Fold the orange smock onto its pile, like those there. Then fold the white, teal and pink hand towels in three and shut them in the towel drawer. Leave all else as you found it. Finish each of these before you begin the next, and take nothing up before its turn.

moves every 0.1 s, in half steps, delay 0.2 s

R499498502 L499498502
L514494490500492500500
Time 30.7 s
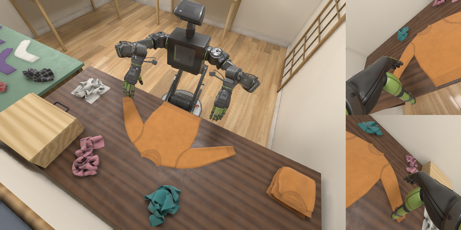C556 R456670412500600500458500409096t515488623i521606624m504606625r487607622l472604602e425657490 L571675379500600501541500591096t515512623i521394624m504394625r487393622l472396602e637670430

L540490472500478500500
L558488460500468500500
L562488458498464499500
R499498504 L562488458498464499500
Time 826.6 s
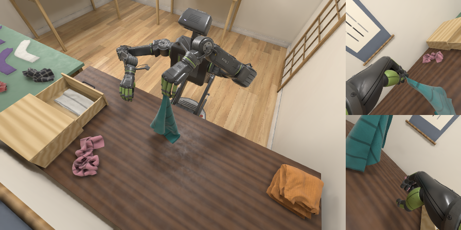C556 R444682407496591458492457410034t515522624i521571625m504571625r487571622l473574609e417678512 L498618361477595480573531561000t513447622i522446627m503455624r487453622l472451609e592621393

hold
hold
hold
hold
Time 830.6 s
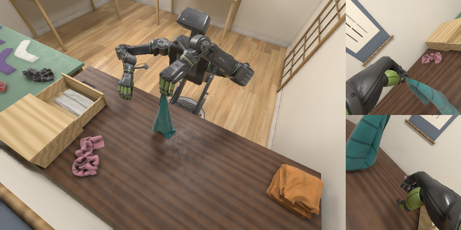C556 R444682407496591458492458410034t515522624i521571625m504571625r487572622l473574609e416677513 L498618361477595480573531561000t513447622i522446627m503455624r487453622l472451609e591621394

hold
hold
hold
hold
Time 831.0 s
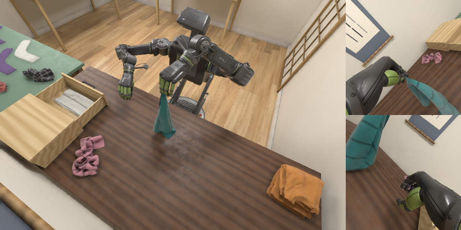C556 R444682407496591458492458410034t515522624i521571625m504571625r487572622l473574609e416677513 L498618361477595480573531561000t513447623i522446627m503455624r487453622l472451609e591621394

hold
hold
hold
hold
hold
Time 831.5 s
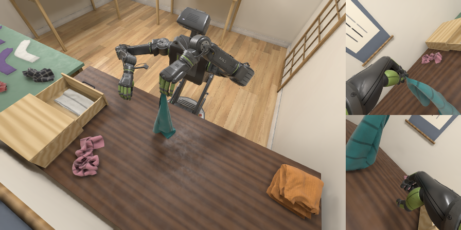C556 R444682407496591458492458410034t515522624i521571625m504571625r487572622l473574609e416677513 L498618361477595480573531561000t513447622i522446627m503455624r487453622l472451609e591621394

hold
hold
hold
hold
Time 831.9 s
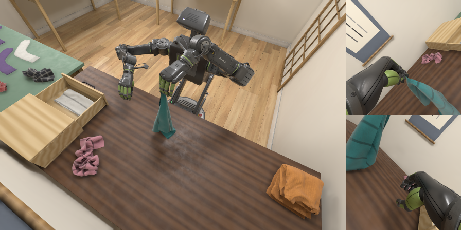C556 R444682407496591458492458410034t515522624i521571625m504571625r487572622l473574609e416677513 L498618361477595480573531561000t513447622i522446627m503455624r487453622l472451609e591621394

hold
R506490492503504490500t500502500i500498500m500498500r500496499l500497500 L505496503500506500500
R510482483502508480500t500504500m500499500l500496500 L505496506500512500500
R514478478503510475500t501517496i500491498m500496499 L508498506500514500500i496529486
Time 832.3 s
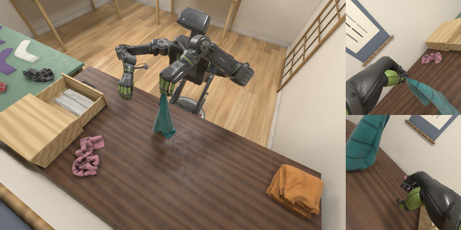C556 R444682407497591458492458410034t515522624i521571625m504571625r487571622l473574609e416677513 L498618361477595480573531561000t513447622i522446627m503455624r487453622l472451609e591621394

R514482478505510476500t500505500i500498500m500499500 L509498504499512502500t508465477
R514480478505510476500t501515496i500491498m500495499 L508496506500512503500
R512480479505510476500t500498501i500501501m500500501 L507496507500514500500
R512482479505510476500t499493502i500502501m500499501 L505498506500514500500
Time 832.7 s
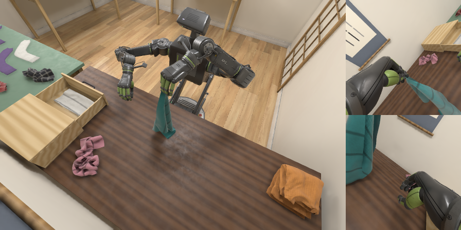C556 R447678402511591461478464409020t516532623i521566625m504569625r487568621l473570609e417678506 L499618362474595482579531553000t513446622i522447627m503455624r487453622l472451609e593623393

R511480478503512475500 L505498506500514500500
R512480479503512475500 L508496506500512500500
R512482479505510476500t500498500 L508496506500512500500
R514482478505510476500 L508496506502514501500
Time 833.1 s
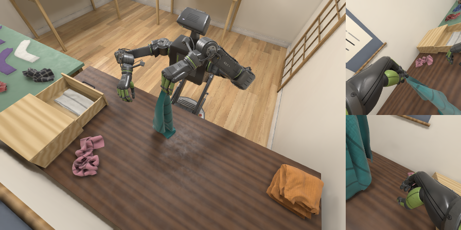C556 R450674398525589462465472411025t515527625i521567625m504567626r487568621l473570609e418677499 L500618364473595485584531545000t513445622i522447626m503455624r487453622l472451609e594625392

R516482477503510475500 L505496506502514501500t508467478
R523484475497510473500 L505498506500514500500
R529488474493510473500 L507496507500516500500
R534490473491510471500 L507496507500516500500
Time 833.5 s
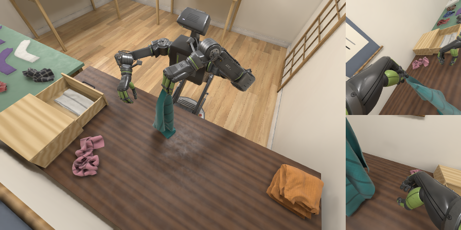C556 R454670392540583461453483414026t515527624i521567625m504567626r487568621l473570609e420677491 L501618365471595489588531535000t513445621i522448626m503454625r487453622l472451609e594627391

R537488472491510471500 L507496507500516500500
R535488471491510471500 L507496507500516500500
R537490472491510471500 L507496507500516500500
R537490472489510470500 L507498507500516500500
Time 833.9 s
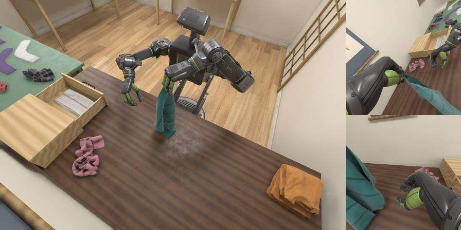C556 R462668385554570453443489418026t515527624i521567625m504567626r487568621l473570609e423681485 L502617366470595492592531524000t513444621i522448626m503454625r487453622l472451609e594628390

R537490472489510470500e516520477 L506498509500516500500
R537490472491510471500 L505496506500516500500
R536492474493510473500 L505496506500516500500
R522494484496506482500 L504498505t508468479
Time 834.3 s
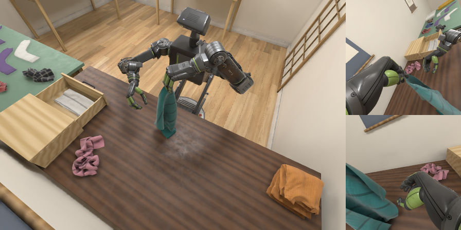C556 R470666378564553444436497423026t515527624i521567626m504567626r487568621l473570609e426686480 L503617367469595496594531513000t513444621i522449626m503454625r487453622l472451609e593629389

hold
hold
hold
hold
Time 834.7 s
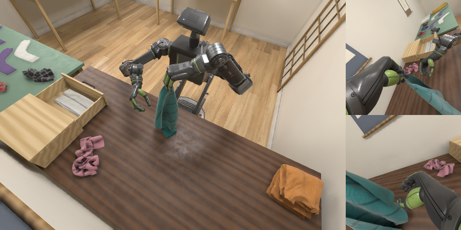C556 R473665376566547442434500425026t515527624i521567625m504567626r487568621l473570609e428688478 L504617368469595497595531509000t513444621i522449626m503454625r487453622l472451609e592630389

hold
hold
hold
hold
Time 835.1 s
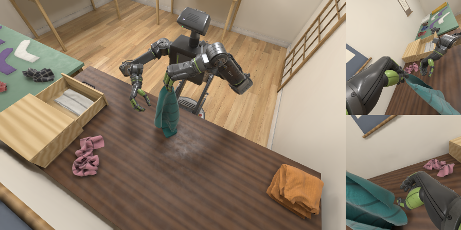C556 R473665376566547442434500425026t515527624i521567625m504567626r487568621l473570609e428688478 L504617368469595497595531509000t513444621i522449626m503454625r487453622l472451609e592630389

L499498504
R499500502 L498498503
hold
hold
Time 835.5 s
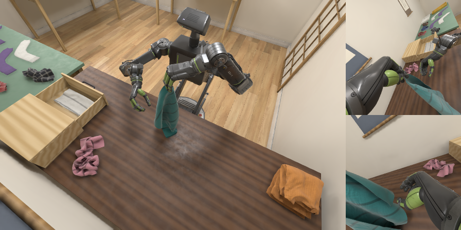C556 R473665376566547442434500425026t515527624i521567626m504567626r487568621l473570609e428688478 L503617368469595497595531509000t513444621i522449626m503454625r487453622l472451609e592630389

hold
hold
hold
hold
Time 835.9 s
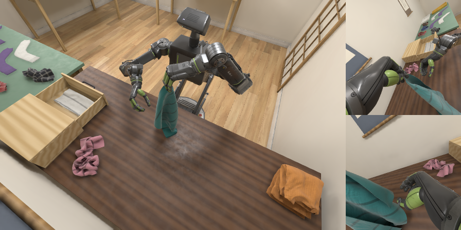C556 R472665376566547442434500425026t515527624i521567626m504567626r487568621l473570609e428688478 L503617368469595497595531509000t513444621i522449626m503454625r487453622l472451609e592630389

hold
hold
hold
hold
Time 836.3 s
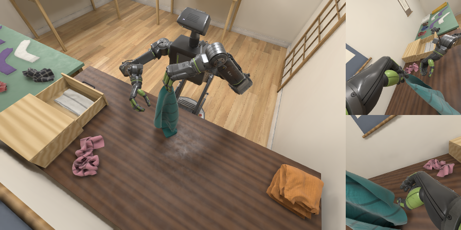C556 R473665376566547442434500425026t515527624i521567625m504567626r487568621l473570609e428688478 L503617368469595497595531509000t513444621i522449626m503454625r487453622l472451609e592630389

hold
hold
hold
hold
hold
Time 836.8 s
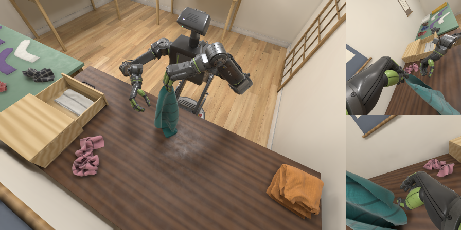C556 R473665376566547442434500425026t515527624i521567625m504567626r487568621l473570609e428688478 L503617368469595497595531509000t513444621i522449626m503454625r487453622l472451609e592630389

hold
hold
hold
R515492506500510500500
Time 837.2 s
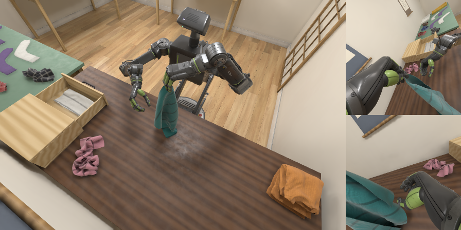C556 R473665376566547442434500425026t515527624i521567626m504567626r487568621l473570609e428688478 L503617368469595497595531509000t513444621i522449626m503454625r487453622l472451609e592630389

R527488510500522500500
R533486512499526502500
R532486510497524500500
R531488508498524499500
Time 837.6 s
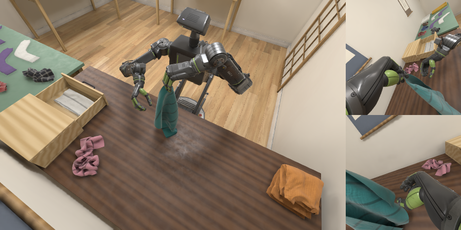C556 R476664377560547435426500432026t515527624i521567626m504567626r487568621l473570609e430688474 L503617368469595497595531509000t513444621i522449626m503454625r487453622l472451609e592630389

R530488507500524500500
R527490500500522500500
R523492495500518500500
R519496491500516500500
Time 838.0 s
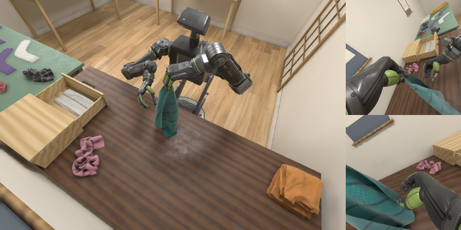C556 R482662377547547425415500447026t515526624i521567626m504567626r487568621l473570609e436686466 L503617368469595497595531509000t513444621i522449626m503454625r487453622l472451609e592630389

R517494490500514500500
R518494488500514500500
R517494487500514500500e523484472
R510496485500510500500 Le503496502
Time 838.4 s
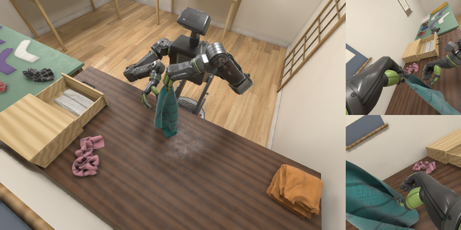C556 R486661375538547420410500457026t515527624i521567626m504567626r487568621l473570609e441684459 L503617368469595497595531509000t513444621i522449626m503454625r487453622l472451609e592630389

R506496485
R503498485
R502500484
R497500483
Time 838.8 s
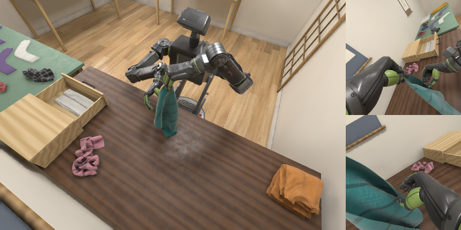C556 R488660371533547418407500463026t515526624i521567626m504567626r487568621l473570609e444682456 L503617368469595497595531509000t513444621i522449626m503454625r487453622l472451609e592629389

R494500484
R492502484
R492502484
R494500491
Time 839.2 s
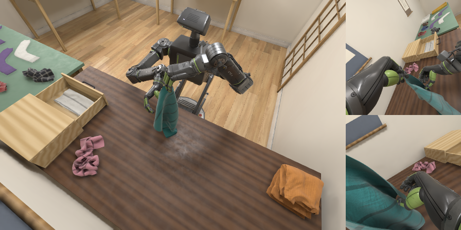C556 R487661367533547418407500462026t515526624i521567626m504567626r487568621l473570609e445682455 L503617368469595497595531509000t513444621i522449626m503454625r487453622l472451609e592629389

R498498499
hold
hold
hold
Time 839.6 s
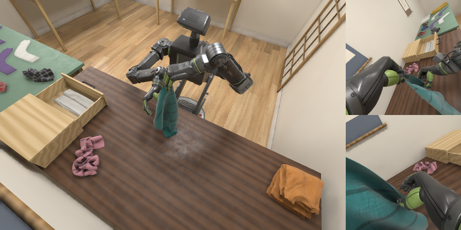C556 R486662365533547418407500462026t515526624i521567626m504567626r487568621l473570609e446682455 L503617368469595497595531509000t513444621i522449626m503454625r487453622l472451609e592629389

hold
hold
hold
hold
